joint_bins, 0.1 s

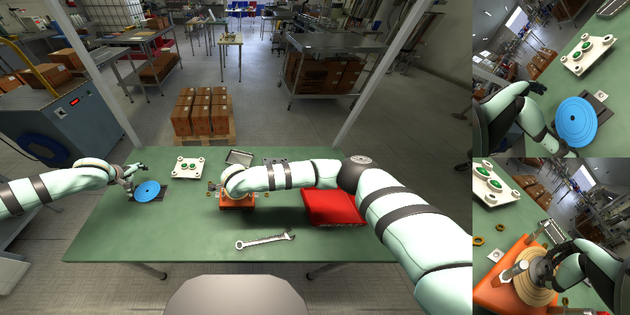R joints 73 27 -82 102 67 -107 137, 462 -5 72, 1 0 -100, 99 -15 1, 23, tips 10 21 104, 24 58 105, 4 57 105. L joints 37 85 -54 111 61 -50 68, 470 378 85, 0 0 -100, -100 0 0, 81, tips 12 23 96, 18 -102 96, 4 -103 97. Torso joints 291. Base. Head 0 42. Camera 117 0 600, 69 0 -73, 0 -100 0

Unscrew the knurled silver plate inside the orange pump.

127 138 127 134 114 158 90 28 128 128 128 128 128 128 128 128 128 128 128 128 128 128 128 128 255 128 128 128 128 128 128 128 128 128 128 128 128 128 128 128
